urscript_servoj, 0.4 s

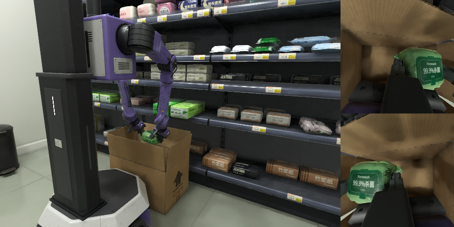R joints 78 -10 7 76 -23 32 8, 469 -73 379, 44 31 -84, 14 -95 -28, 0. L joints 78 -10 9 76 -20 31 4, 470 60 381, 44 -31 -84, -14 -95 28, 0. Torso joints 555. Camera -588 -779 862, 83 50 -23, 52 -85 1
servoj([1.3650, -0.1713, 0.1185, 1.3303, -0.4010, 0.5616, 0.1440]) # right
rq_move(255) # right
servoj([1.3605, -0.1665, 0.1593, 1.3190, -0.3417, 0.5476, 0.0695]) # left
rq_move(255) # left
set_torso([0.555])

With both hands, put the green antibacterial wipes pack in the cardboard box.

servoj([1.3312, -0.1671, 0.1289, 1.2869, -0.4180, 0.5548, 0.1477]) # right
servoj([1.3275, -0.1655, 0.1684, 1.2773, -0.3506, 0.5348, 0.0709]) # left
set_torso([0.516])
